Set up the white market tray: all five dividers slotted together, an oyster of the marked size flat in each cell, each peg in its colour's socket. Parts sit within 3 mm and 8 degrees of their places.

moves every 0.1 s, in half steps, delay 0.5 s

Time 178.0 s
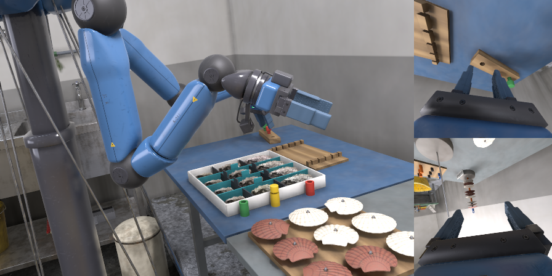C516 R553551430586542472531500595094e445578467 L553612666532592523442499581044e469555606

hold
hold
hold
hold
hold
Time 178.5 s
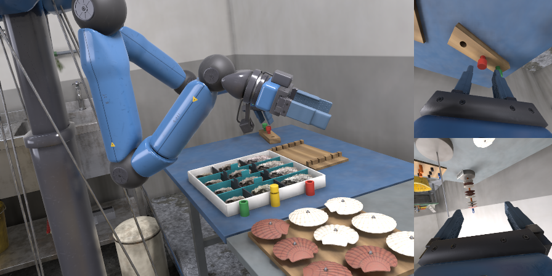C516 R553551430586543472531500595094e445578467 L554612676532591525439500579044e473548613

L503518497
L505536497500500500490
L503536497
L502528500
L500516500
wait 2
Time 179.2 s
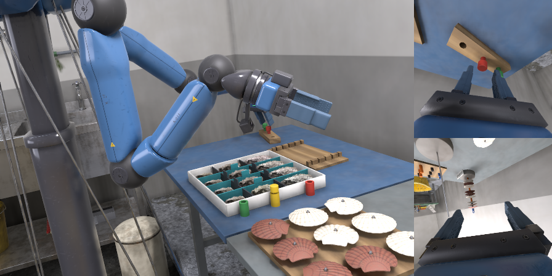C516 R553551430586542472531500595094e445578467 L555616676532591525439500579044e474547613

L500498500500500500476
L500500500
hold
hold
hold
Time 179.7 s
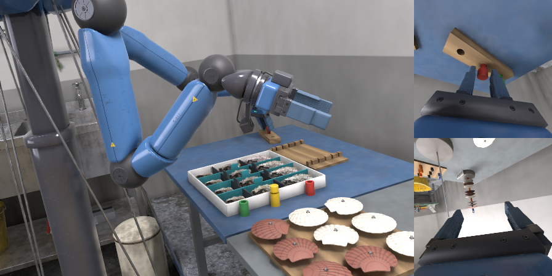C516 R553551430586542472531500595094e445578467 L555620676532591525439500579027e475546614

hold
L500480500
L499456496
L499438478500502500500
L502434452498508500500
L504456417498514502500
L506482388499516504500
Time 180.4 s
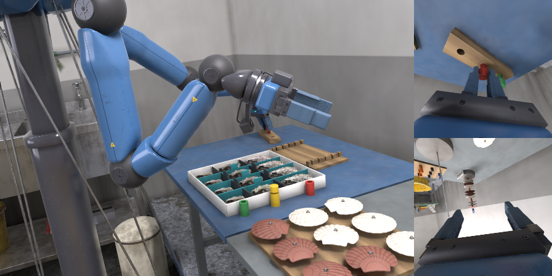C516 R553551430586543472531500595094e445578467 L555617676532591525439500579022e474546613

L510500375499520504500
L509504373498522502500
L507504374498524502500
L507504374498526502500
L507504374497526503500
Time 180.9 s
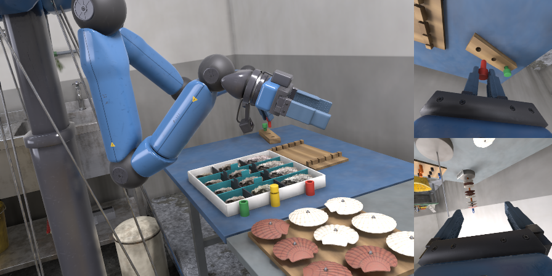C516 R553551430586542472531500595094e445578467 L555606658533592522446499584022e469557603

L507504374497526503500
L509504373498528500500
L509504373498528500500
L507502374498528500500
L507502374498530500500
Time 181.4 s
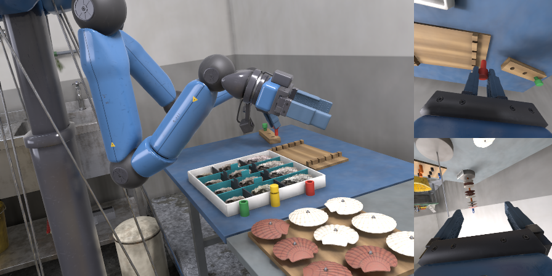C516 R553551430586542472531500595094e445578467 L557607624535593513467499594022e463565588

L507502374498528498500
L508502376500528498500
L508502376500528498500
L508502376498526498500
L508502376497524497500
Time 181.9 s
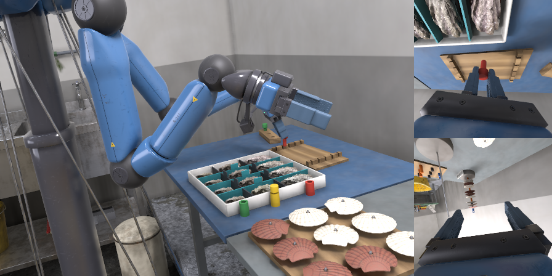C516 R553551430586543472531500595094e445578467 L559608588536593503493500600022e460568577

L508502376499522496500
L507502374499522496500
L506502378500520498500
L505502390500516498500
L504504407500512498500
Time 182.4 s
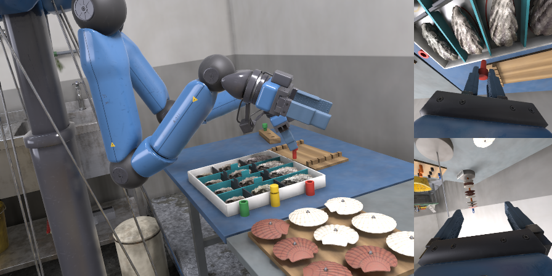C516 R553551430586543472531500595094e445578467 L561609553537592493518500598022e460568567

L504506436498508498500
L503508465498504498500
L501504485
hold
hold
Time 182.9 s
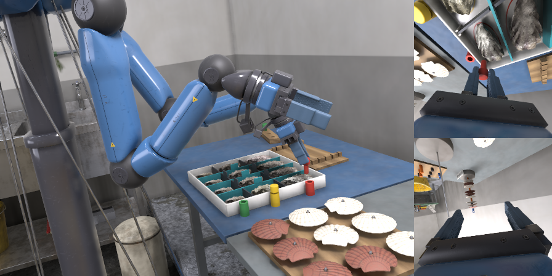C516 R553551430586543472531500595094e445578467 L562610522538592487534499594022e465564556

hold
hold
hold
hold
L498500500
L496502501
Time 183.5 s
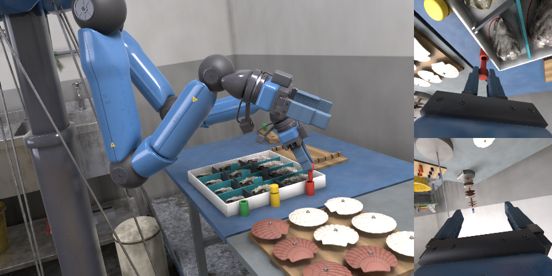C516 R553551430586543472531500595094e445578467 L562611517538591485536500593022e466563554

L498506500
L500508500
L500510500
L498510500
L498514500
L498518500
L500500500500500502500
hold
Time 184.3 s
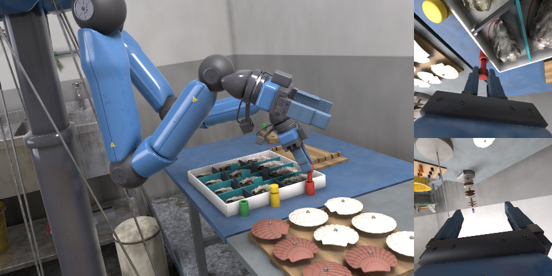C516 R553551430586543472531500595094e445578467 L562612517538591485536500593022e465564554

hold
hold
hold
hold
L498494500
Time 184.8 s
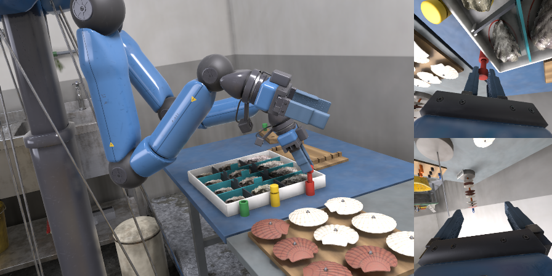C516 R553551430586542472531500595094e445578467 L562612517539591485536500593022e465564554

L498488500
L500490500
hold
hold
hold
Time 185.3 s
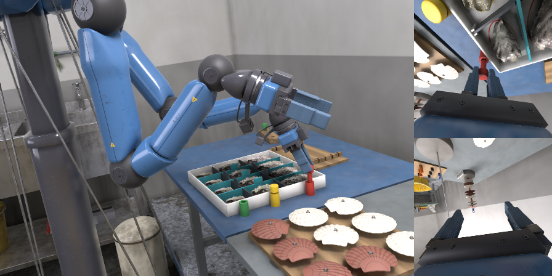C516 R553551430586542472531500595094e445578466 L562612517538591485536500593022e465564554

hold
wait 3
L500504500
L500508500
L500508500
L498510500
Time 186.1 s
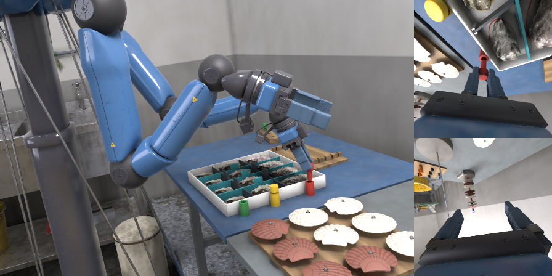C516 R553551430586543472531500595094e445578467 L562611517538591485536500593022e465564554

L498510500
L500510500
L500512500
L500512500
L500510500
L500510500
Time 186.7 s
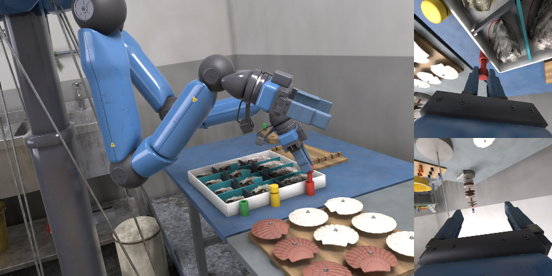C516 R553551430586543472531500595094e445578467 L562613517538591485536500593022e465564554

L500510500
L500510500
L500510500
L500510500
L500508500
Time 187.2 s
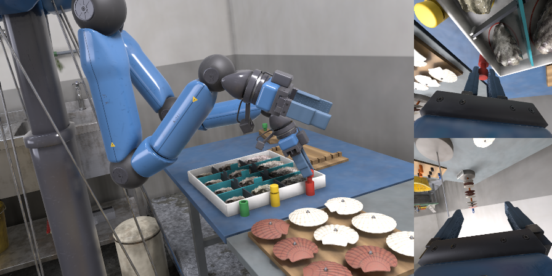C516 R553551430586543472531500595094e445578467 L562616517538591485536500593022e465564554

hold
hold
L500500502500500500512
hold
hold
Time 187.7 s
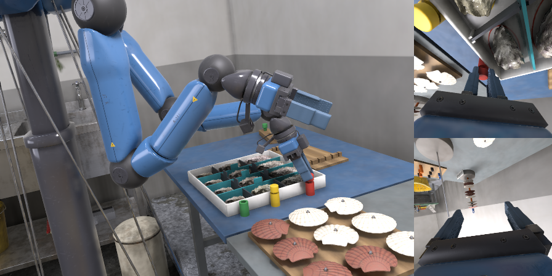C516 R553551430586543472531500595094e445578467 L562619517538591485536500593022e465564554

L500500500
L500492500
L500474498
L498460511500498502500
L497462550502494502500
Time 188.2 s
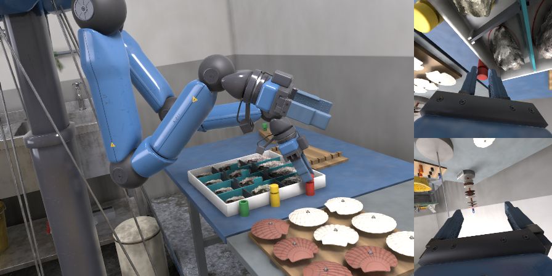C516 R553551430586543472531500595094e445578467 L562619517538591485536500593034e465564554

L494474587502488500500
L491488610500484500500
L492496621502482502500
L492502623502480502500
L492502623502478500510
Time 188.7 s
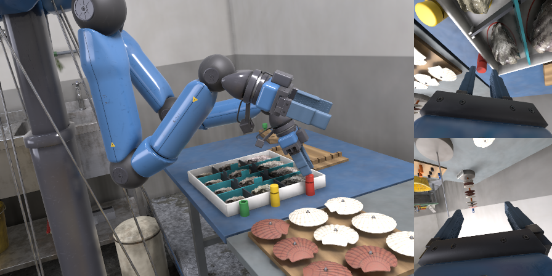C516 R553551430586543472531500595094e445578467 L562612522538591487534499594034e464565556

L492502623504476499500
L492502621504476499500
L492500623503474497500
L490500623503474497500
L492500623503474497500
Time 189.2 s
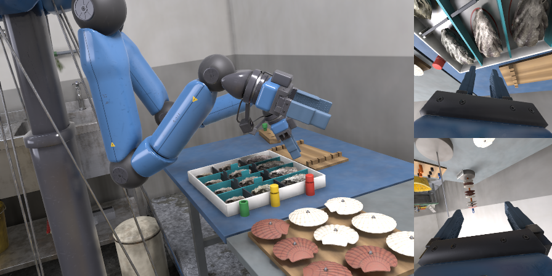C516 R553551430586543472531500595094e445578467 L560611554540592494517499599034e458569567

L492500623503474497500
L492500623503472495500
L492500623503472495500
L492500623503474495500
L492500621503474493500
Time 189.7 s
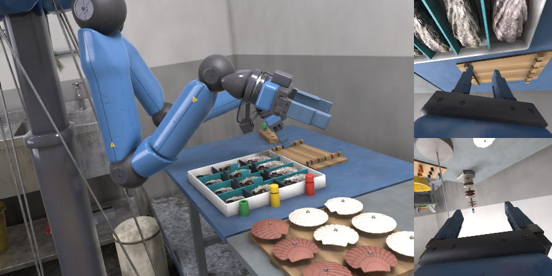C516 R553551430586542472531500595094e445578467 L558611588541591507492496600044e455571575

L492500623503474493500
L490500623503474493500
L490500621503476493500
L492500621503478493500
L492498621502478491500
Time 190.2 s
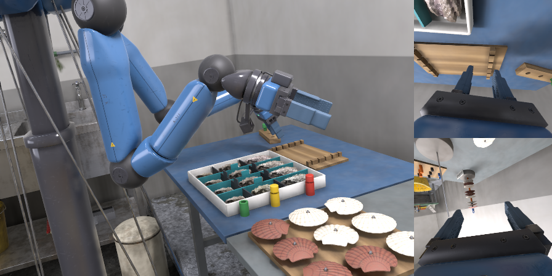C516 R553551430586543472531500595094e445578467 L556612626542588520465496593044e456569585

L492498621502478491500
L492498621503480493500
L491498617503484493500
L492500604503486493500
L496500583501490496500
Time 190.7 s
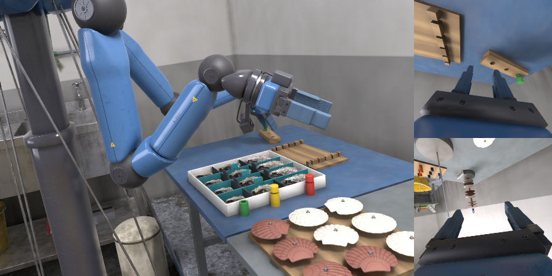C516 R553551430586543472531500595094e445578467 L554612657543585530446497584044e461564597

L497498554502494498500
L498496529502496498500
L499498513
hold
L500500498
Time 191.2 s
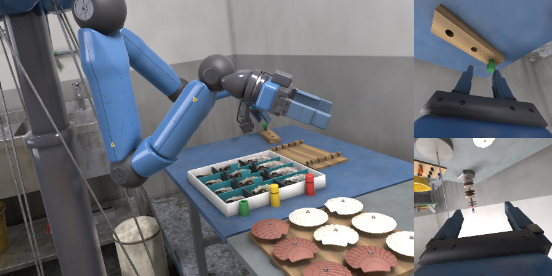C516 R553551430586542472531500595094e445578467 L552612687543582537434500575044e467552613

hold
hold
hold
hold
L502518498
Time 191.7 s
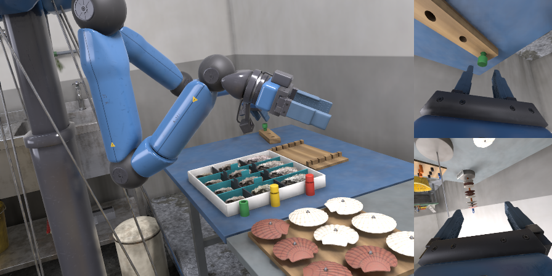C516 R553551430586543472531500595094e445578467 L552612691543582539433500574044e468550615

L503536497500500500490
L504536499
L502528500
L500516498
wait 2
L500498500500500500476
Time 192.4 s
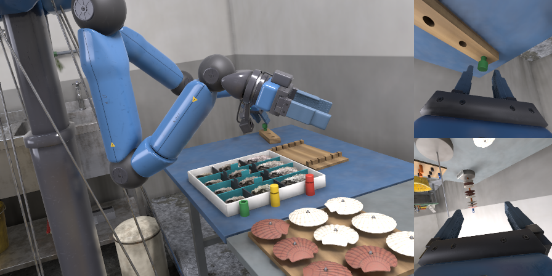C516 R553551430586542472531500595094e445578467 L552617690543582539433500574044e470548617

hold
hold
hold
hold
L498500500
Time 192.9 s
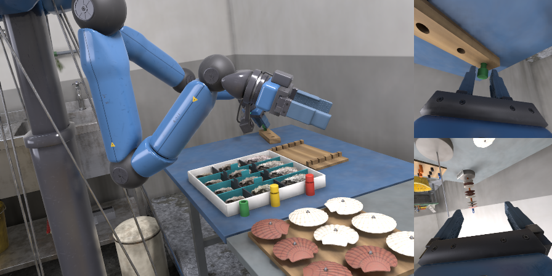C516 R553551430586542472531500595094e445578467 L553620690543582539433500574023e471547617

hold
L500500500
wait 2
L500480500
L499456496
L495436479498504502500
L490430455499510504500
L484450419499514504500
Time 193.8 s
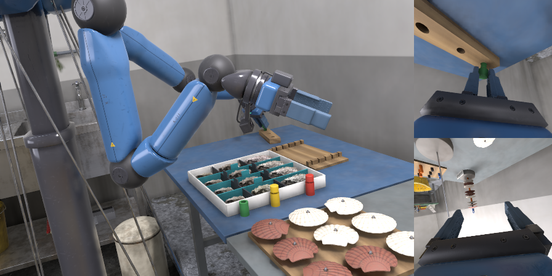C516 R553551430586542472531500595094e445578467 L553620690543582539433500574022e471547617

L480476390497518505500
L477494376497522507500
L477500374497524507500
L475502375497524505500
L475502375497526505500
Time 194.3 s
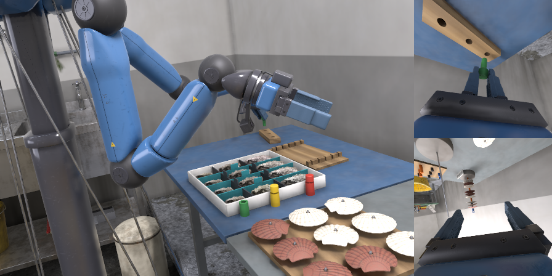C516 R553551430586543472531500595094e445578467 L551606684543583536437499577022e464557608

L477504374497528505500
L477504374497528505500
L477502374497530505500
L476502372497530505500
L476502372495530503500
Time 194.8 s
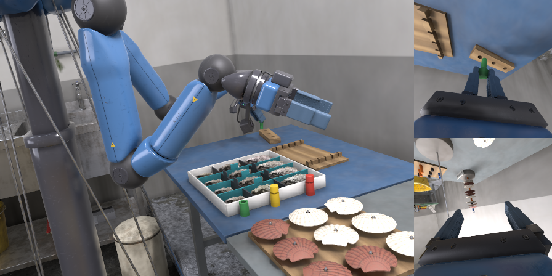C516 R553551430586543472531500595094e445578466 L544604650545585526454498589022e450570591

L476502372497532503500
L476502372496532501500
L477502374496532501500
L475500375496534501500
L474500373496532499500
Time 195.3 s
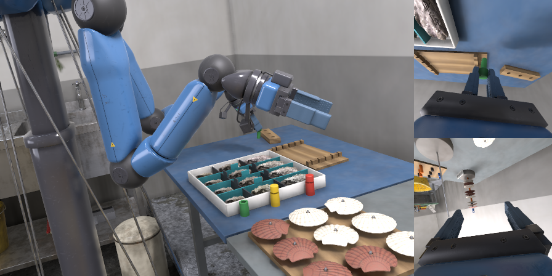C516 R553551430586543472531500595094e445578467 L537605615546588511480498598022e437576578

L476502372497532497500
L476502372497532497500
L474500373495530497500
L475500375495528497500
L477500374497528495500
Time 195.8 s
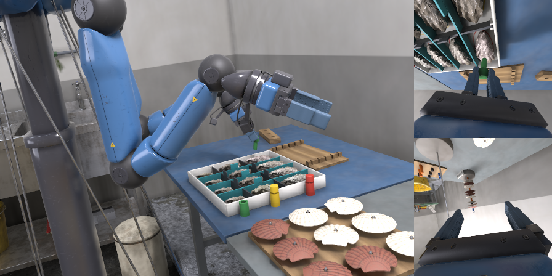C516 R553551430586543472531500595094e445578467 L529604581546588495510500599022e426578572

L476500372497528495500
L474500373497526495500
L474500373497524495500
L477500374497524495500
L477502376497522495500
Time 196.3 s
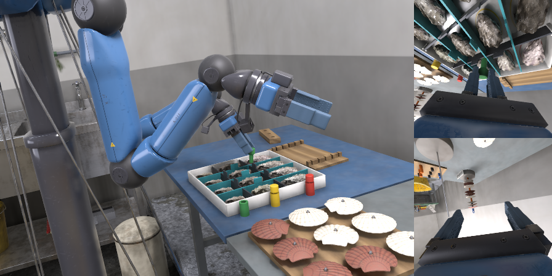C516 R553551430586543472531500595094e445578467 L521604543546586479539501592022e420578571

L478512390497518495500
L480522410497514497500
L490526443498508498500
L496526474
L498516492
